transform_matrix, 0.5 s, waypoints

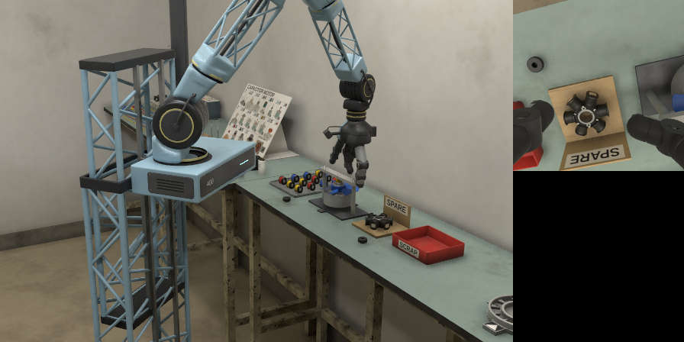R 432 398 179, 0 0 -100, -59 81 0, 65, tips 0 -54 176, 30 125 157, 0 35 163, -30 124 157. Base. Camera 969 -1486 793, -40 87 -30, 91 42 -1
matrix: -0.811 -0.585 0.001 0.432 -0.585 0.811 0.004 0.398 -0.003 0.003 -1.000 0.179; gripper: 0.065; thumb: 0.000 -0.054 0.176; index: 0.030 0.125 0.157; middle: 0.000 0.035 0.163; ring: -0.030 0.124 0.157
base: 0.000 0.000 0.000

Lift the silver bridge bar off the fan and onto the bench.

matrix: -0.975 -0.221 0.001 0.401 -0.221 0.975 0.005 0.448 -0.002 0.005 -1.000 0.179; gripper: 0.038; thumb: 0.000 -0.034 0.158; index: 0.030 0.124 0.156; middle: 0.000 0.026 0.160
